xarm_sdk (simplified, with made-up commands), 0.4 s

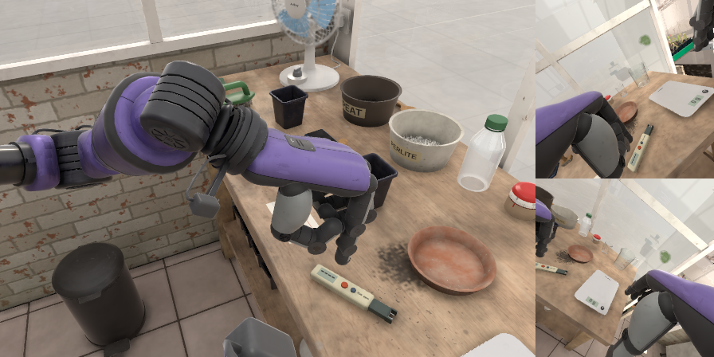R 736 -208 189, 0 0 -100, 100 0 0, 168, tips 26 -18 216, 37 182 218, 7 183 219, -22 184 213, -49 181 180. L 808 161 98, 16 -14 -98, -97 16 -18, 0, tips 37 -77 141, 30 -84 218, 11 -76 130, -17 -70 116, -39 -68 105. Camera 564 -171 581, 27 73 -63, 92 -38 -4
right.set_servo_cartesian([735.9, -207.8, 189.4, -179.9, 0.1, 89.9])
right.set_gripper_position(850)
right.move_thumb(26.1, -18.5, 216.2)
right.move_index(36.9, 182.3, 218.3)
right.move_middle(6.9, 183.1, 219.3)
right.move_ring(-21.9, 183.8, 212.8)
right.move_little(-49.1, 180.7, 180.0)
left.set_servo_cartesian([807.7, 161.0, 97.8, -169.6, -6.4, -100.4])
left.set_gripper_position(0)
left.move_thumb(36.8, -77.4, 140.5)
left.move_index(30.1, -83.7, 218.0)
left.move_middle(10.6, -76.2, 129.9)
left.move_ring(-17.4, -70.4, 115.9)
left.move_little(-39.2, -67.7, 104.9)

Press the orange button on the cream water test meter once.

right.set_servo_cartesian([736.0, -207.6, 189.1, -180.0, 0.1, 89.9])
left.set_servo_cartesian([784.8, 194.9, 159.1, -169.9, -6.2, -100.5])
left.move_thumb(36.5, -77.2, 140.8)
left.move_index(30.5, -83.5, 218.4)
left.move_middle(10.6, -76.2, 129.8)
left.move_ring(-17.4, -70.4, 115.8)
